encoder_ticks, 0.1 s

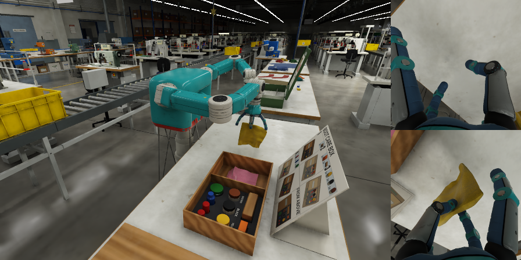R joints 84 37 -63 97 90 -98 -13, 446 -91 172, 0 0 -100, 1 100 0, 0, tips 0 -6 124, 75 0 122, 0 8 124, -75 0 122. L joints 83 85 -78 131 -82 80 73, 350 308 154, 1 1 -100, 99 17 1, 47, tips 0 30 123, 96 0 109, 0 -30 123, -96 0 108. Torso joints 432. Base. Camera 555 -1097 616, -35 83 -43, 92 39 -1
3005,2473,1328,3153,3073,935,1894,0,0,-6,124,75,0,122,0,8,124,-75,0,122,2995,3014,1161,3536,1111,2961,2874,47,0,30,123,96,0,109,0,-30,123,-96,0,108,432,0,0,2048

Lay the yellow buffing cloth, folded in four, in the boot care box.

2989,2511,1334,3161,3073,935,1871,0,0,8,115,75,0,121,0,-13,111,-75,0,122,2995,3014,1161,3536,1111,2961,2874,47,0,30,123,97,0,108,0,-30,123,-96,0,108,432,0,0,2048
